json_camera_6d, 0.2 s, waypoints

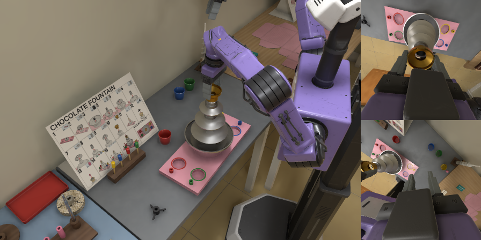R 120 -418 1301, -25 72 65, -16 -69 70, 36. L 117 -109 1214, 0 71 70, 58 -57 58, 64. Base. Camera 1116, 0 -71 -71
{"right": {"position": [0.120, -0.418, 1.301], "rotation": [-0.955, -0.066, -0.288, -0.164, -0.691, 0.703], "gripper": 0.036}, "left": {"position": [0.117, -0.109, 1.214], "rotation": [-0.814, -0.409, 0.412, 0.580, -0.574, 0.577], "gripper": 0.064}, "base": [0.000, 0.000, 0.000]}

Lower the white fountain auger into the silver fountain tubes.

{"right": {"position": [0.122, -0.440, 1.368], "rotation": [-0.946, -0.089, -0.311, -0.164, -0.695, 0.700], "gripper": 0.036}, "left": {"position": [0.117, -0.109, 1.214], "rotation": [-0.814, -0.408, 0.413, 0.581, -0.575, 0.576], "gripper": 0.054}, "base": [0.000, 0.000, 0.001]}
